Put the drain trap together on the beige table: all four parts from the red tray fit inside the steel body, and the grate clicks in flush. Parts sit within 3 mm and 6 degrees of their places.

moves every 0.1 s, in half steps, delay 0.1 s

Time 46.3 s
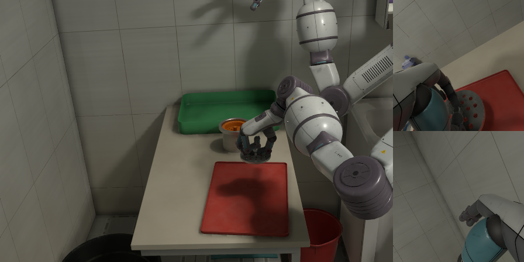C528 R534602703417542464450472582119t521486652i530630654m506630655e612690655 L530704599497600499600503505002t524459633i528428635m509444578e582667489

L479490613502526501500e465498581
L481494613502526501500e467496582
L481496613502526501500e471496583
L479498611502524501500e475496582
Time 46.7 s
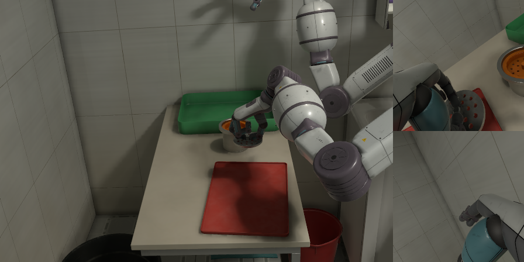C528 R534602703417542464450472582119t521486652i530630654m506630655e612690655 L526703623497600499599503487002t524459633i528428635m509444578e574666506

L479500611501524502500e477492583
L479500611501524502500e479490584
L481504611502524501500e484492583
L480504609504520501500e489492584
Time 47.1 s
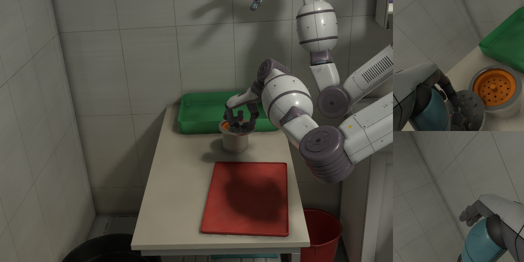C528 R534602703417542464450472582119t521486652i530630654m506630655e612691655 L522703646497600499595502470002t524459633i528428635m509444578e570664525

L482506601504514501500e494492584
L485510579502508501500
L491514552502504501500
L495508524t503491496
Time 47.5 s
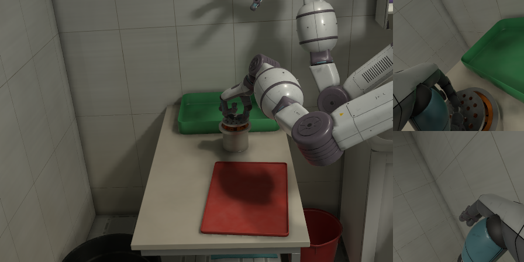C528 R534602703417542464450473582119t521486652i530630654m506630655e612690655 L519706664497600500593502463002t524459633i528428635m509444578e569663540

L498502506
hold
hold
hold
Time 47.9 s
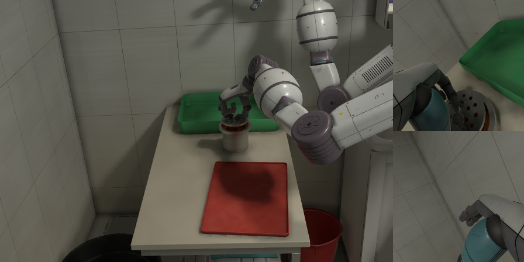C528 R534602703417542463450472582119t521486652i530630654m506630655e612690655 L519706664497600501593503463002t525459633i528428635m509444578e569663540

hold
L500512500
L499526498
L499530498
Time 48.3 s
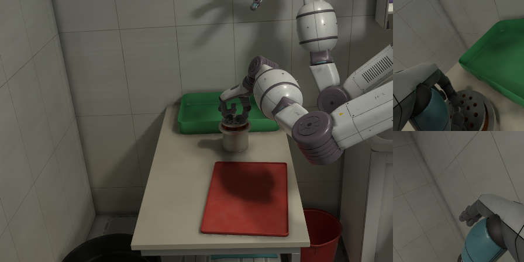C528 R534602703417542463450473582119t521486652i530630654m506630655e612690655 L519710663497600500593503463002t525459633i528428635m509444578e570664540

L498520499
L500508500
hold
hold
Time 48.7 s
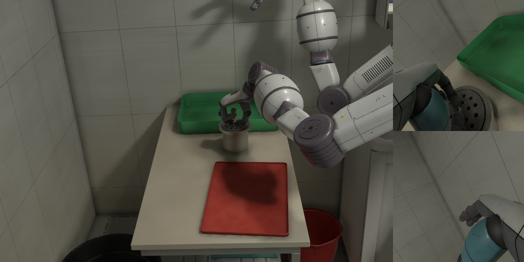C528 R534602703417542463450472582119t521486652i530630654m506630655e612690655 L518711663497600501593503463002t525459633i528429635m509444578e571666540

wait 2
L500502500
L500506500
L500512500
L500516500
L500522500
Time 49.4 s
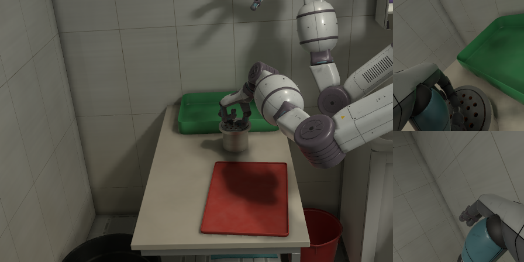C528 R535602703417542463450472582119t521486652i530630654m506630655e612690655 L518712663496600501593504463002t525459632i528429634m509444578e571666540

L500528500
L500532500t500490497
L500536500
L500538500
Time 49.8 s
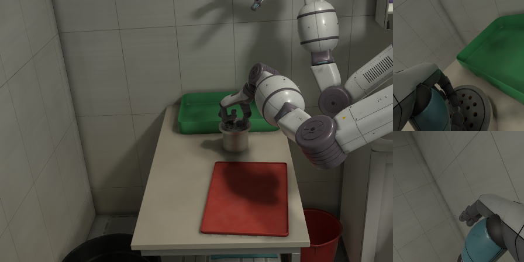C528 R535602702417542464450472582119t521486652i530630654m506630655e612691655 L519712663496600502593504463002t525459631i528428634m509444578e572667540

hold
hold
L497502503498500499500
L498500501
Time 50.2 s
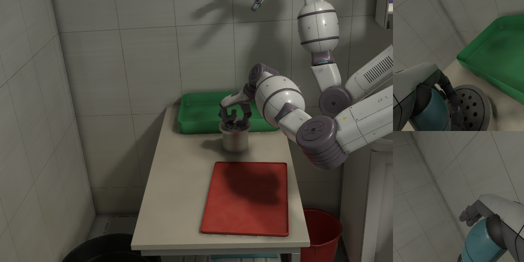C528 R535602702417542463450473582119t521486652i530630654m506630655e613691655 L519712663497600502593503464002t524458632i528427634m509444578e572667540

L498494501
L500488500
L500488500
L499490502
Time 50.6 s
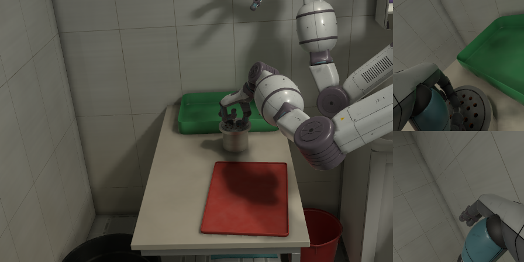C528 R534602703417542464450472582119t521486652i530630654m506630655e612690655 L519711663497600501593503464002t524458633i528428635m509444578e571667540

Lt502489495i501509495
hold
L500502500t502492497i501507497
L500504500t501497499i501502499
L500506500t500501500i501500500
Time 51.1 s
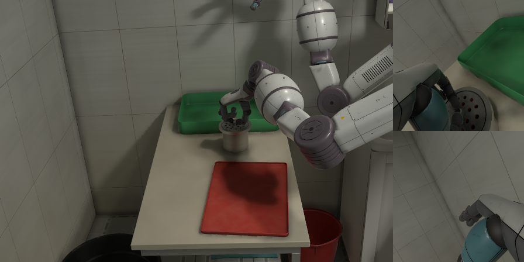C528 R534601703417542463450472582119t521486652i530630654m506630655e612690655 L518710663496600501593504463002t524459634i528429635m509444578e571666540

L500504500i500499500
L500502500t500502500i500498500
L500492500
L500478500t500504500i499496500
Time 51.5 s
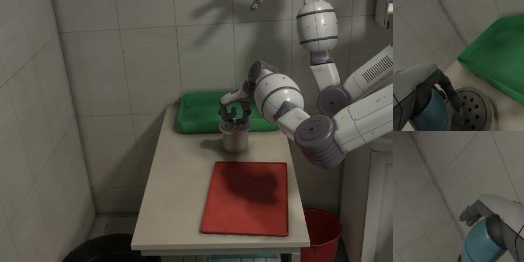C528 R534602703417542463450472582119t521486652i530630654m506630655e612690655 L518710663497600501593504464004t524460633i528427635m509444578e571666540

L501460498t500506500i498492500m500501504e490478497
L503450497503500503500t500509500i498489500m500502508e491478489
L511444491511500514500t501510501i498488500m500501510e497492468
L520452483518500522500t500511501i498489500m500501509e505512447
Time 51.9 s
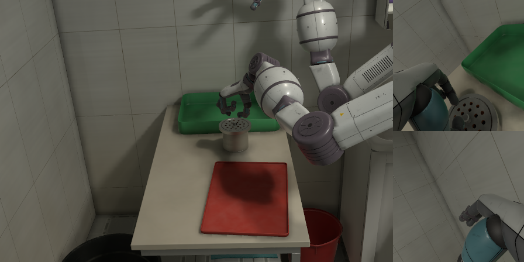C528 R534602703417542463450473582119t521486652i530630654m506630655e612690655 L520698663490599506593511464019t524470634i526415635m509446587e570663537

L526458476523500528500t500511505i498489503m500500507e511524436
L531460474525500528500t496511510i497489508e516526434
L535464473523500528500t497507509i498492509
L536468471523500528500t498502504
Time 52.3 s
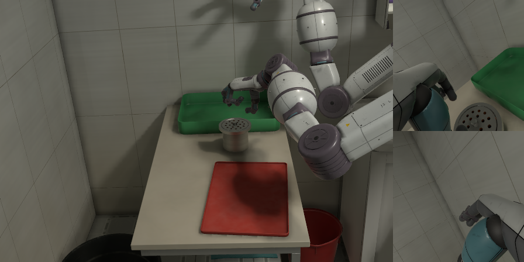C528 R534602703417542463450472582119t521486652i530630654m506630655e612690655 L525690658471593523588535468038t521482643i523402644m509446592e572668524

L536472471523500528500t500500501
L536478471522500525500
L533478474515500519500t501501500
L525482478511500512500
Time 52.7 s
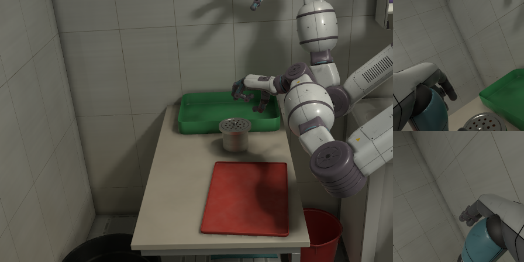C528 R534602703417542463450472582119t521486652i530630654m506630655e612690655 L531684653457584534581553474038t522482643i523402645m509446592e578675514

L514488488e506502481
L505498497501500502500
L499500502
hold
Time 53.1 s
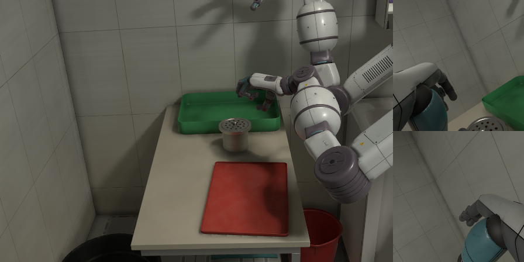C528 R534602703417542463450472582119t521486652i530630654m506630655e612690655 L532683652455582535580554474038t522482643i523402645m509446592e579675511

hold
hold
hold
hold
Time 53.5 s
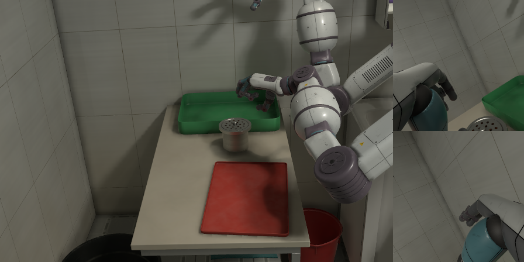C528 R534602703417542463450472582119t521486652i530630654m506630655e612690655 L532683652455582535580554474038t522482643i523402645m509446592e579675511

hold
hold
hold
hold
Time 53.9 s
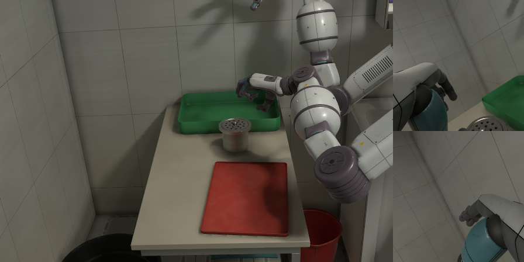C528 R534602703417542463450472582119t521486652i530630654m506630655e612690655 L532683652455582535580554474038t522482643i523402645m509446592e579675511

done
